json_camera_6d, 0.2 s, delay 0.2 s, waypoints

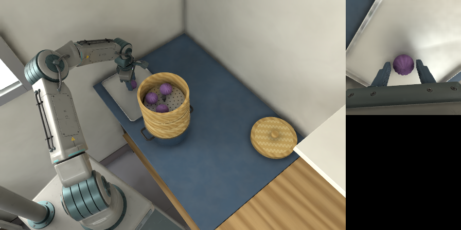R -192 -150 1283, 6 51 86, -13 86 -50, 54. Camera 1042, -5 -51 -86
{"arm": {"position": [-0.192, -0.150, 1.283], "rotation": [0.989, 0.087, -0.117, -0.135, 0.857, -0.498], "gripper": 0.054}}

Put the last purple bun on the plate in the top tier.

{"arm": {"position": [-0.192, -0.147, 1.288], "rotation": [0.989, 0.086, -0.116, -0.133, 0.857, -0.499], "gripper": 0.047}}
